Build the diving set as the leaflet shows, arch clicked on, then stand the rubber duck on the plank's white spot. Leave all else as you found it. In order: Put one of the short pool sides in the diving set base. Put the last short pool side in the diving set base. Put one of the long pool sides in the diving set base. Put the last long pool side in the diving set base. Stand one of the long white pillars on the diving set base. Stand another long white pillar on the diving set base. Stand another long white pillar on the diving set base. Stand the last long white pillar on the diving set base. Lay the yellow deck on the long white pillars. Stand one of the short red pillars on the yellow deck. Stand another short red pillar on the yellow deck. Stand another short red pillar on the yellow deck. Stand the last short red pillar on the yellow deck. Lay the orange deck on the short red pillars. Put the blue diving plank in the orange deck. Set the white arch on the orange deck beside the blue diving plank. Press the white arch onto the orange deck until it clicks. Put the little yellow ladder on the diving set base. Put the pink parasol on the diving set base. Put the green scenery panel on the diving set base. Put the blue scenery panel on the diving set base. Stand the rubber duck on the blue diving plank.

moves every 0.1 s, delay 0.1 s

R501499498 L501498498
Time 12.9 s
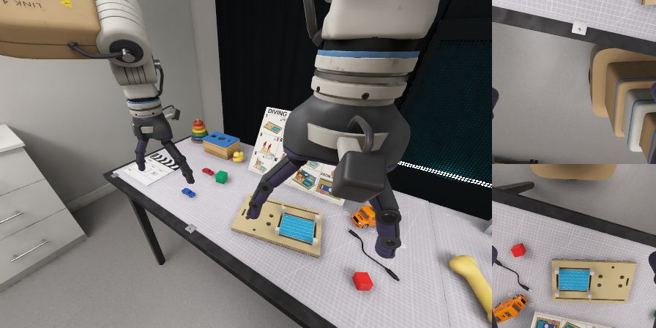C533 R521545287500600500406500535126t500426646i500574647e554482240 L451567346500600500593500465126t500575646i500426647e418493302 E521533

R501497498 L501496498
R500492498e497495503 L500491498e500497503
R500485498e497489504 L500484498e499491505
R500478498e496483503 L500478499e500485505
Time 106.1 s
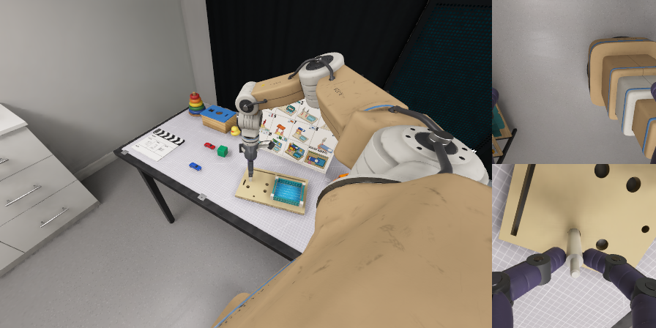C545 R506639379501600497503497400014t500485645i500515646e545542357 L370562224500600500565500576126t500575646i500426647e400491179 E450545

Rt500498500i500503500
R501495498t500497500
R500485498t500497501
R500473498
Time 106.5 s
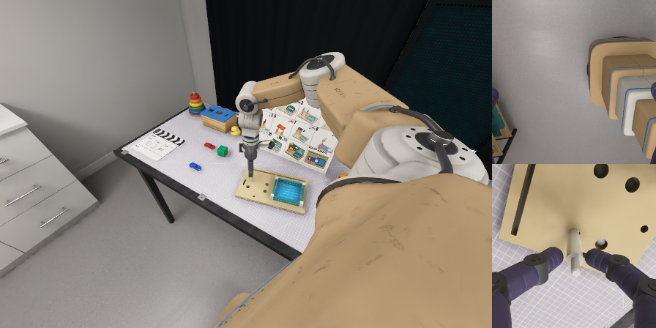C545 R506639379501600497503497400018t500483645i500517646e546541357 L370562224500600500565500576126t500575646i500426647e400491179 E450545

R500460496
R501454492501500500500i500501500e507476498
R504466481502501500500e514480498
R505481472e515489498
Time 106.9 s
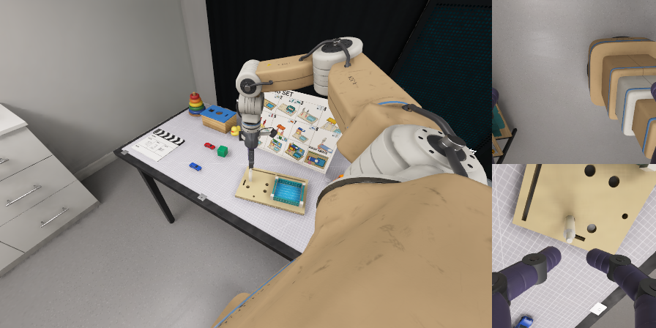C545 R506623377500600499503499400021t500481646i500518646e550534357 L370562224500600500565500576126t500575646i500426647e400491179 E450545

R506495474501501500500
R503502482
R501502490
hold
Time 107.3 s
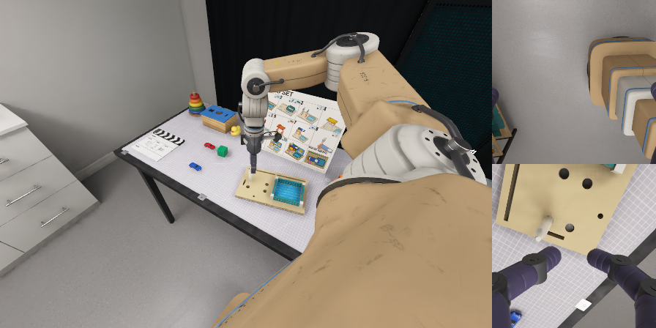C545 R508621369500600501502501400022t500481646i500519646e556532356 L370562224500600500565500576126t500575646i500426647e400491179 E450545

hold
hold
hold
R501499499 B495498496
B487495489
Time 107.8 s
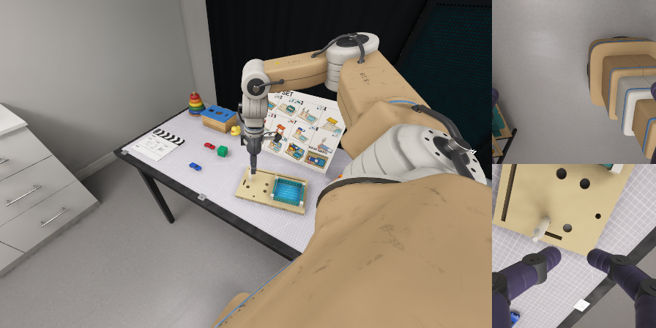C545 R508621368500600500502500400022t500481646i500519646e556532356 L370562224500600500565500576126t500575646i500426647e400491179 E450545

B478492481
B469488474
B461485468
B454483462
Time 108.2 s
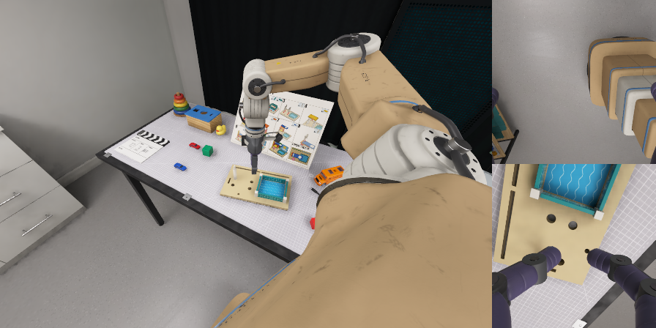C545 R509621367500600500502500400022t500481646i500519646e554532357 L371562224500600500565500576126t500575646i500426647e400491177 E450545

B448482456
B441480451
B437478448
B434477445
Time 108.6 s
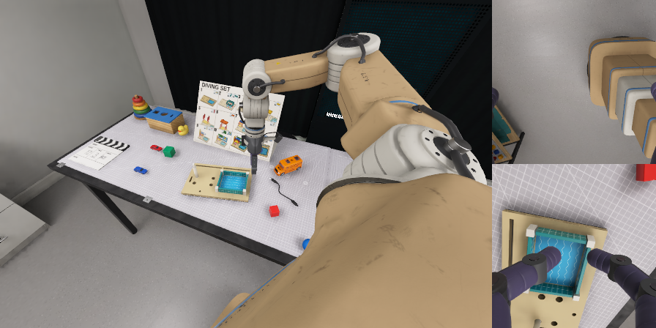C545 R508621367500600500502500400022t500481646i500519646e551532357 L371562224500600500565500576126t500575646i500426647e398491177 E450545

B433476444
B432476444
B433477445
B437478447
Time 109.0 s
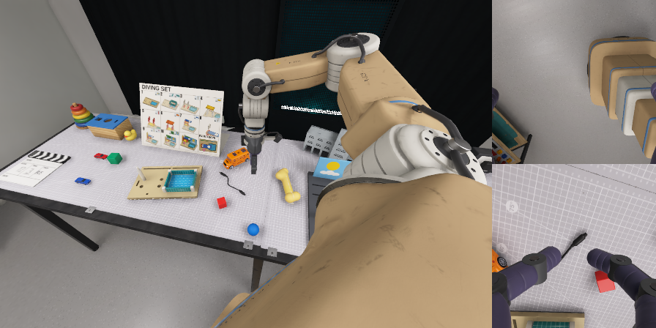C545 R508621368500600500502500400022t500481646i500519646e550532357 L370562224500600500565500576126t500575646i500426647e397491177 E450545

B439479448
B444481453
B451483459
B457484464
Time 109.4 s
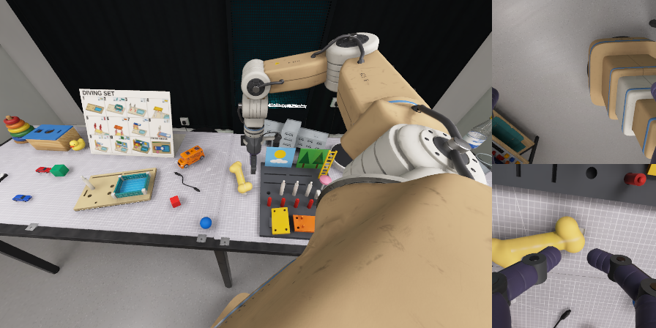C545 R507621368500600500502500400022t500481646i500519646e550532358 L370562224500600500565500576126t500575646i500426647e397491178 E450545

B465487471
B472489477
B482493485
B491497492
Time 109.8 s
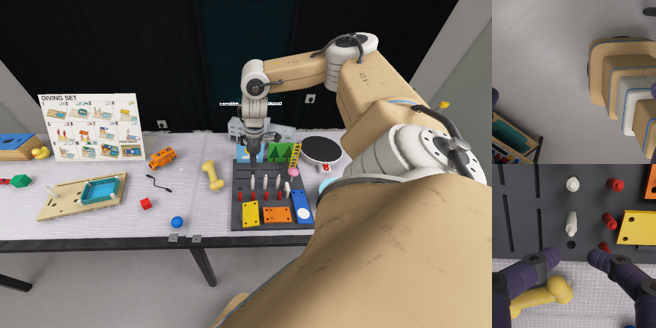C545 R507621368500600500502500400022t500481646i500519646e553532357 L369562224500600500565500576126t500575646i500426647e398491179 E450545

hold
hold
hold
hold
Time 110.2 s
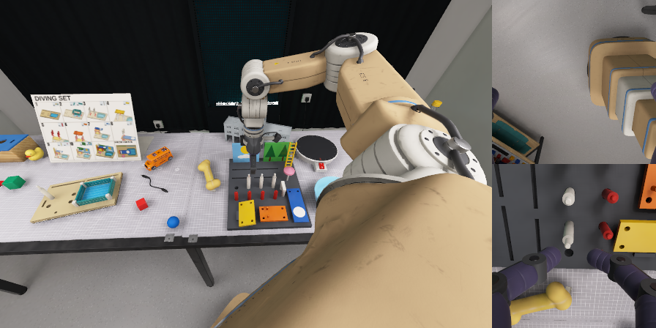C545 R508621368500600500502500400022t500481646i500519646e556532356 L370562224500600500565500576126t500575646i500426647e400491179 E450545

hold
hold
hold
R495506501
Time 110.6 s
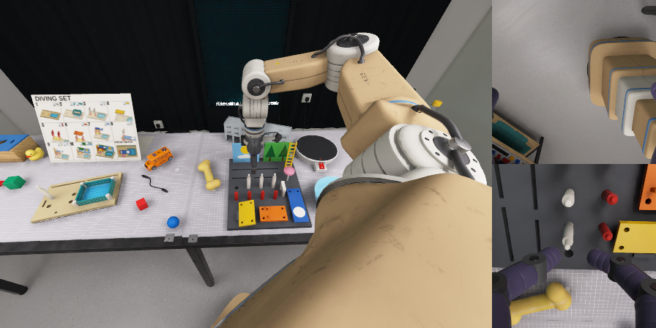C545 R508621368500600500502500400022t500481646i500519646e556532356 L370562224500600500565500576126t500575646i500426647e400491179 E450545

R492515503500499500500
R493524503
R495529502
R498527500
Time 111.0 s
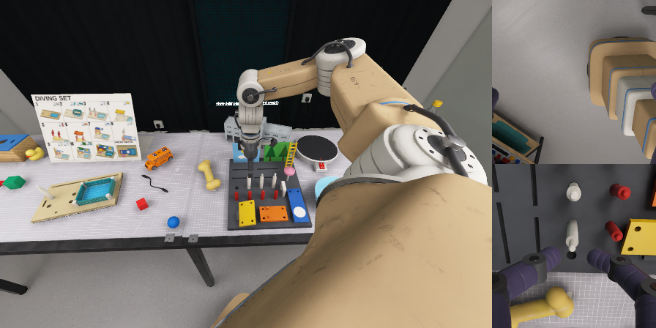C545 R505629369501600500503500400022t500481646i500519646e552534357 L370562224500600500565500576126t500575646i500426647e400491179 E450545

R500519499
R500514498
R500510498
R501505499
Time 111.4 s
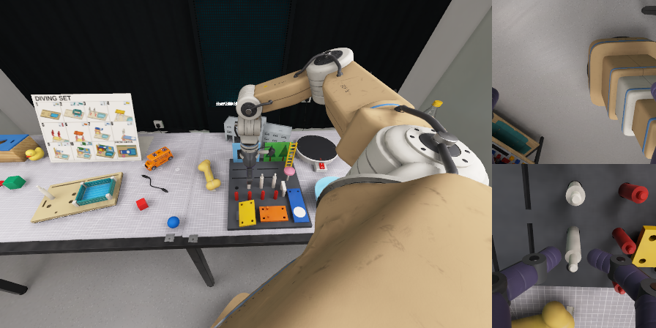C545 R505638369500600500503500400022t500481646i500519646e549539357 L370562224500600500565500576126t500575646i500426647e400491179 E450545

hold
hold
Rt500505500i500496500
hold
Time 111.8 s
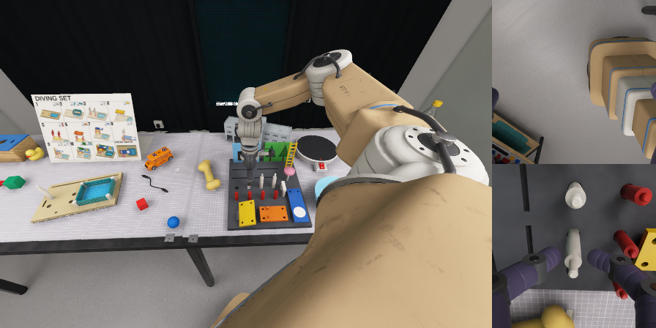C545 R505639369500600500503500400022t500481646i500519646e549540357 L370562224500600500565500576126t500575646i500426647e400491179 E450545

Rt500505500
Rt500505500i500496500
Ri500496500
Rt500501500i500499500
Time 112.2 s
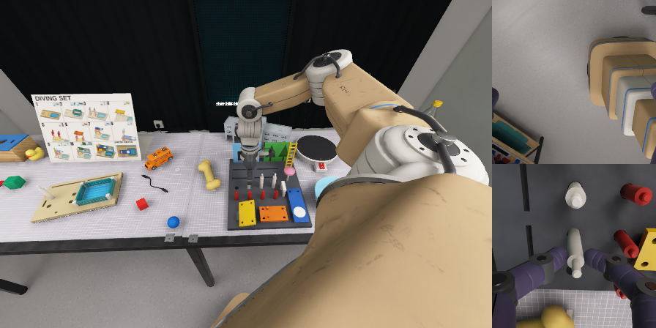C545 R505639369500600500503500400012t500487646i500515647e549540357 L370562224500600500565500576126t500575646i500426647e400491179 E450545

Rt500513494i500481492
Rt500525486i500465479
Rt500532479i500456468
hold
Rt500531480i500456468
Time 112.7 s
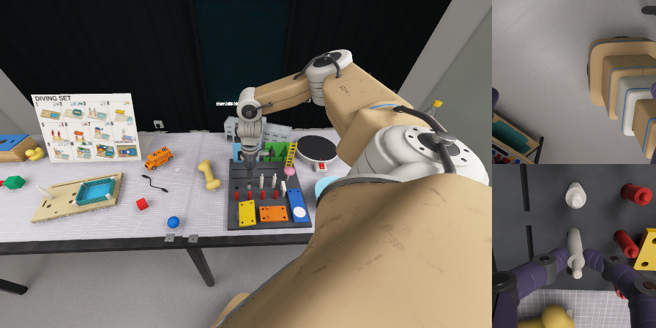C545 R505639369500600500503500400007t500490645i500513646e549540357 L370562224500600500565500576126t500575646i500426647e400491179 E450545

hold
hold
R500491499
R499483499500499500500
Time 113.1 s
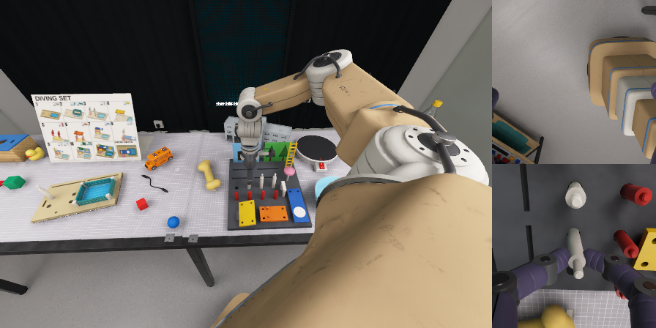C545 R505639369500600500503500400007t500490645i500513646e549540357 L370562224500600500565500576126t500575646i500426647e400491179 E450545

R496476500500496500500
R493473501500493500500
R488478503500489500500
R484484504500486499500
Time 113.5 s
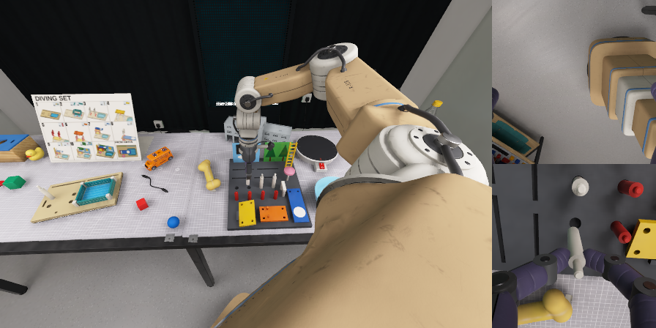C545 R504632370500600500507500400007t500490645i500513646e549536357 L370562224500600500565500576126t500575646i500426647e400491179 E450545

R484487504500486500500
R487489503500487500500
R491492502500491500500e487492499
R494494501500494500500
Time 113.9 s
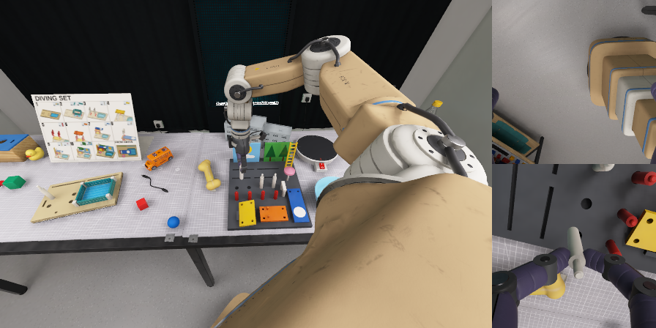C545 R497625372500600500528500404007t500490645i500513646e544533357 L370562224500600500565500576126t500575646i500426647e400491179 E450545

R497496500
hold
hold
hold
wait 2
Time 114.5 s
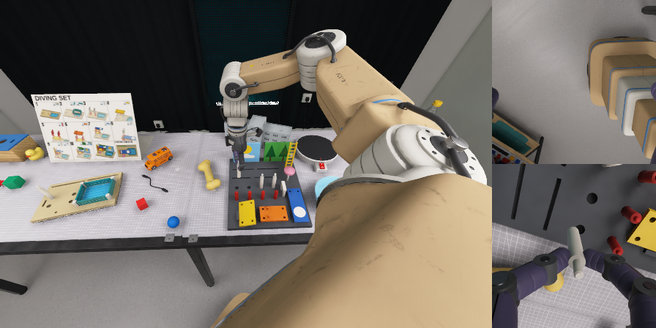C545 R495624373500600500533500406007t500490645i500513646e541531356 L370562224500600500565500576126t500575646i500426647e400491179 E450545

R501499499
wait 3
B501500501
B504502505
B509504510
B515506515
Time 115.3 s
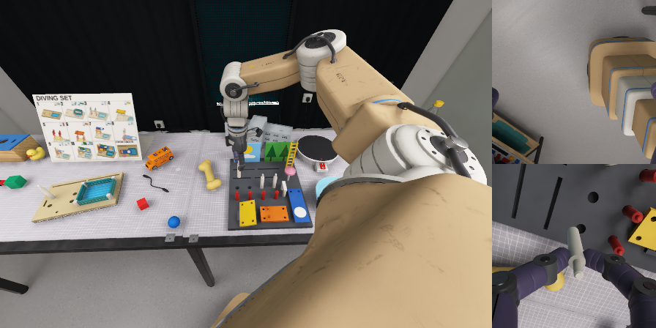C545 R495624373500600500533500406007t500490645i500513646e541531356 L370561224500600500565500576126t500575646i500426647e400491179 E450545

B520508521
Rt500530481i500455467 B524509526
B528511531
B532514535
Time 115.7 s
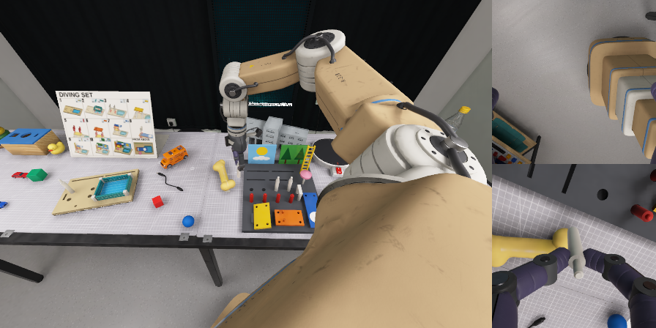C545 R495624373500600500533500406007t500490645i500513646e541531356 L370562224500600500565500576126t500575646i500426647e400491179 E450545

B535515538
B539516542
B541517545
B543519547
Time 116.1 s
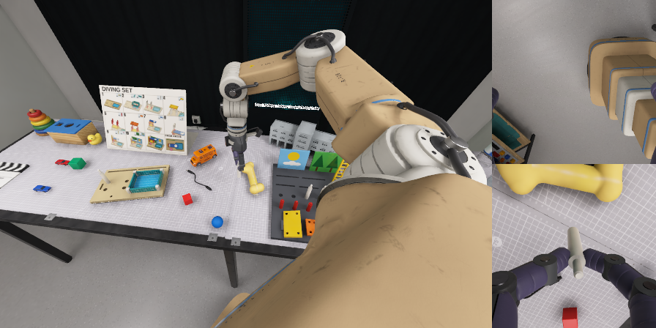C545 R495624373500600500533500406007t500490645i500513646e541531356 L370562224500600500565500576126t500575646i500426647e400491179 E450545

R501498498 B545520549
B545519549
B545519550
B545520549
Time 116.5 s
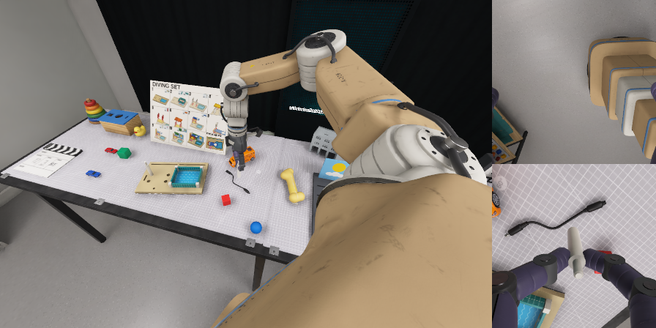C545 R495624373500600500533500406007t500490645i500513646e541531356 L370562224500600500565500576126t500575646i500426647e400491179 E450545

B545519548
B544519547
B540517544
B538516542
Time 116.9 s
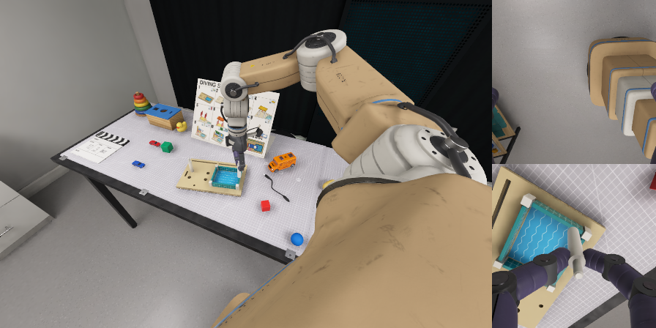C545 R495624373500600500533500406007t500490645i500513646e542531356 L370562224500600500565500576126t500575646i500426647e401491178 E450545

B535515539
B531513534
B527511529
B523510525
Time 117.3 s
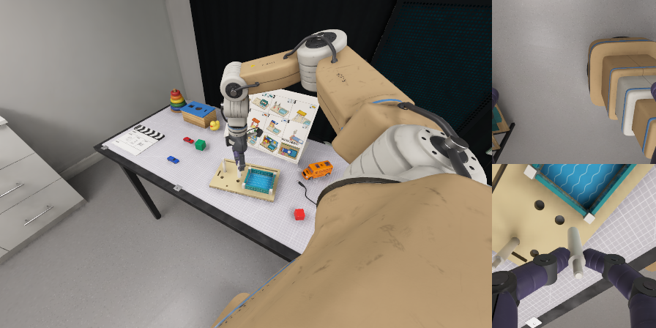C545 R496624373500600500533500406007t500490645i500513646e542531356 L370562224500600500565500576126t500575646i500426647e401491178 E450545

B518508520
B514505515
B508503509
hold
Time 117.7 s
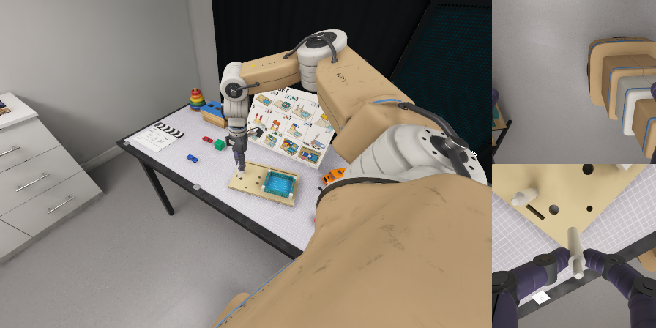C545 R496624373500600500533500406007t500490645i500513646e542531356 L371562224500600500565500576126t500575646i500426647e401491178 E450545

hold
hold
hold
Rt500529482i500455466
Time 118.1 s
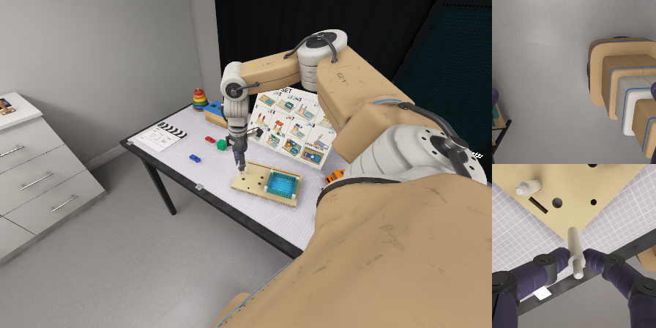C545 R495623373500600500533500406007t500490645i500513646e541531357 L370561224500600500565500576126t500575646i500426647e400491179 E450545

hold
hold
R501499500
R504506507499500500500
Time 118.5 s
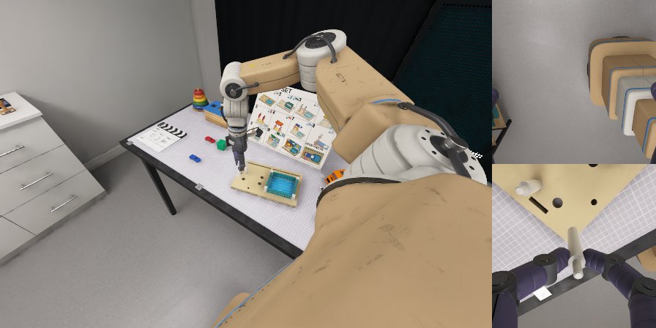C545 R495624373500600500533500406007t500490645i500513646e542531356 L370562224500600500565500576126t500575646i500426647e400491179 E450545

R508513515498500499500
R510517519498500499500
R509518517498500499500
R505514510
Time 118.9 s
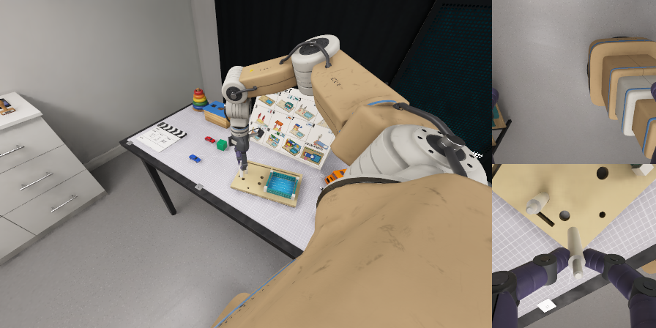C545 R498629378501600497533497406007t500490645i500513646e539534357 L370562224500600500565500576126t500575646i500426647e400491179 E450545

R502510503
R501506499
R501504498
R501502498
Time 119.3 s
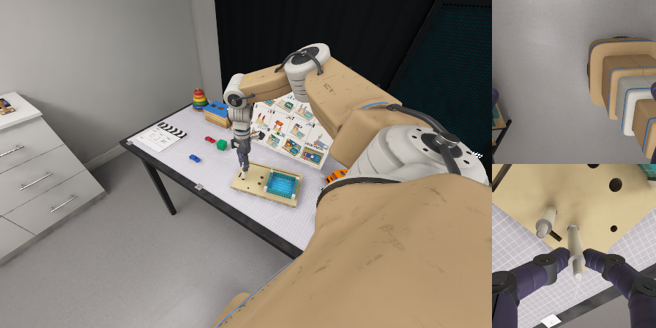C545 R499634381502600496533495406007t500490645i500513646e537538356 L370562224500600500565500576126t500575646i500426647e400491179 E450545

hold
hold
R500498499
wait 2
R500499499500501500500
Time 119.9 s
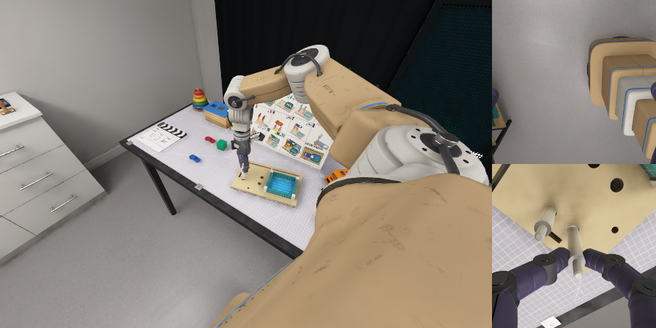C545 R499635381502600496533496406007t500490645i500513646e537538356 L370562224500600500565500576126t500575646i500426647e400491179 E450545

R500501499
R500502499
R500503499
R501504498
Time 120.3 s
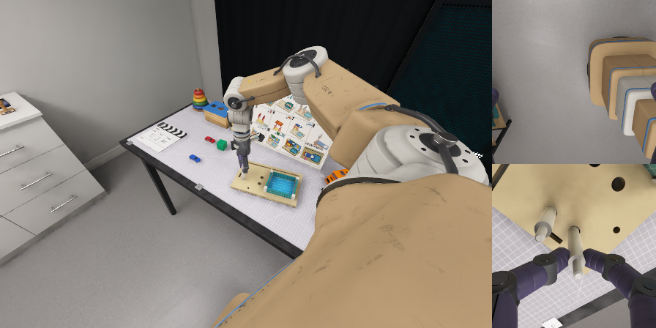C545 R499636381502600496532496405007t500490645i500513646e537539356 L370562224500600500565500576126t500575646i500426647e400491179 E450545

R501504498
R501504499
R500503499500500500500
hold
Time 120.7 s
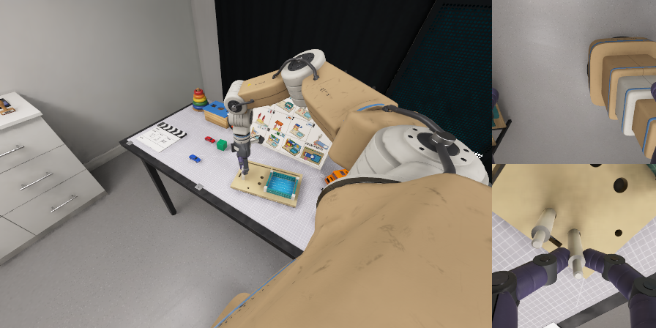C545 R499639381502600496532495405007t500490645i500513646e536540356 L370562224500600500565500576126t500575646i500426647e400491179 E450545

hold
R501500498
hold
Rt500523488i500463477
Rt500508497i500486495
Rt500499500i500501500
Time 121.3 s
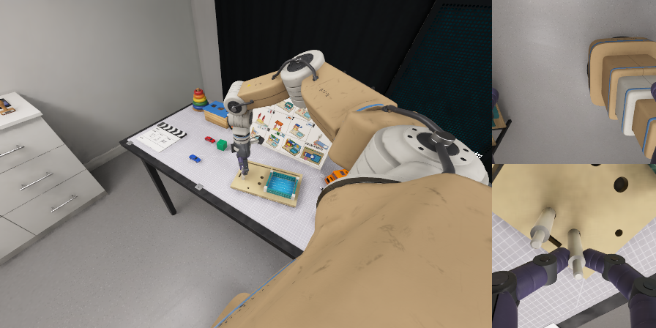C545 R499639381502600496532496405007t500490645i500513645e536541356 L370562224500600500565500576126t500575646i500426647e400491179 E450545

R501500499t500497500i500503500
Rt500496500i500504500
hold
Rt500497500
